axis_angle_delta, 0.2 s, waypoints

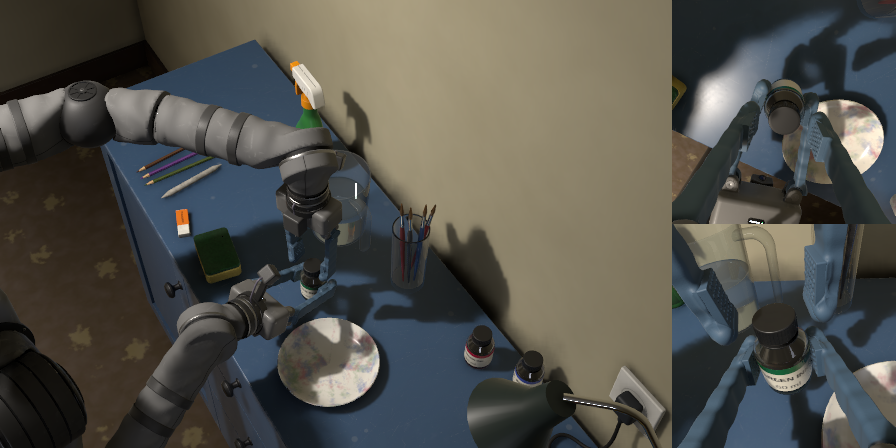R 564 -165 871, 93 0 -37, 0 -100 0, 40. L 558 -165 931, 0 0 -100, 11 -99 0, 48. Camera -57 -838 2131, 45 45 -77, 69 -72 -2

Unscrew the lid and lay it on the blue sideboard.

right position: 0.0 0.0 0.0; gripper: 3.1
left position: 0.0 0.0 -1.0; rotation: -0.05 -0.90 0.43 0.1
